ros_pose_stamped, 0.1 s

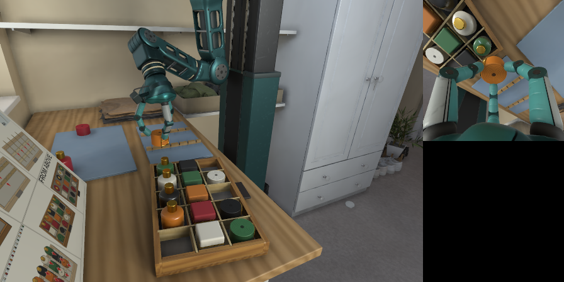R 240 112 904, 1 -1 -100, 22 -98 1, 46, tips 0 -30 152, 27 16 152, -29 17 152. Base. Camera 382 768 1179, -39 -82 -42, -91 42 3
pose: {position: {x: 0.2404, y: 0.1125, z: 0.9042}, orientation: {x: 0.994, y: 0.112, z: 0.005, w: 0.004}}
gripper: {position: 0.0462}
thumb: {thumb_x: 0.0000, thumb_y: -0.0298, thumb_z: 0.1521}
index: {index_x: 0.0272, index_y: 0.0157, index_z: 0.1517}
middle: {middle_x: -0.0286, middle_y: 0.0165, middle_z: 0.1522}
base: {forward: 0.0000, left: 0.0000, turn_left: 0.000}

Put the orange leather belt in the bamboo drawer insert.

pose: {position: {x: 0.2209, y: 0.1291, z: 0.8991}, orientation: {x: 0.982, y: 0.189, z: 0.003, w: 0.000}}
gripper: {position: 0.0313}
thumb: {thumb_x: 0.0000, thumb_y: -0.0190, thumb_z: 0.1484}
index: {index_x: 0.0159, index_y: 0.0091, index_z: 0.1474}
middle: {middle_x: -0.0154, middle_y: 0.0090, middle_z: 0.1475}
